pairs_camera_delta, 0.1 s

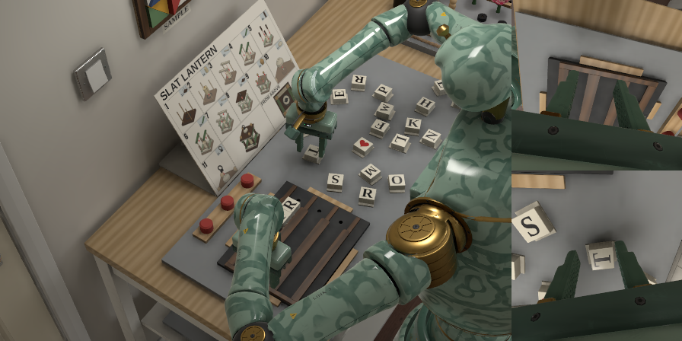R 133 -52 1847, 5 64 76, -93 -25 26, 44. L 17 214 1568, 5 64 77, -81 -42 41, 44. Base. Camera 1457, -5 -64 -76

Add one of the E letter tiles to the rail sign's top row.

R: position x=+22 y=-46 z=+37 rotation rx=+0.1 ry=-3.3 rz=-4.5 | L: position x=+0 y=+0 z=+0 rotation rx=+0.0 ry=+0.0 rz=+0.0 | base forward=+0 left=+0 turn_left=+0.0
